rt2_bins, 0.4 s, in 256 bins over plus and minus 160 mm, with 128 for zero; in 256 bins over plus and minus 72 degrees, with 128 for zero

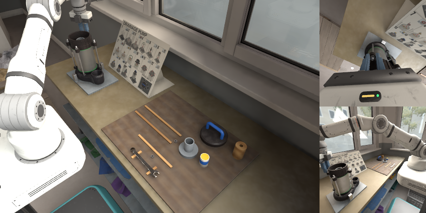R 546 547 238, 0 1 -100, 55 -83 -1, 17. Base. Camera 45 -650 809, 49 55 -68, 74 -67 -1

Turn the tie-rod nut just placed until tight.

0 126 130 128 128 128 190 233 128 128 128
